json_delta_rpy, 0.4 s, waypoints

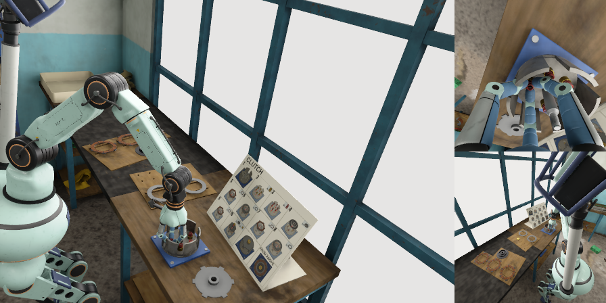R 310 -393 48, -1 0 -100, 100 0 -1, 10, tips 0 -13 146, 11 6 147, -12 7 146. Base. Camera -160 -1184 922, 56 68 -48, 81 -57 15

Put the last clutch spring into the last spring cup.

{"arm": {"position": {"x": 0.0, "y": 0.0, "z": 0.1}, "grip": 0.16, "thumb": {"thumb_x": 0.0, "thumb_y": -6.5, "thumb_z": 0.2}, "index": {"index_x": 6.4, "index_y": 4.2, "index_z": 0.1}, "middle": {"middle_x": -5.6, "middle_y": 3.5, "middle_z": 0.3}}, "base": {"forward": -0.1, "left": -0.2, "turn_left": 0.0}}
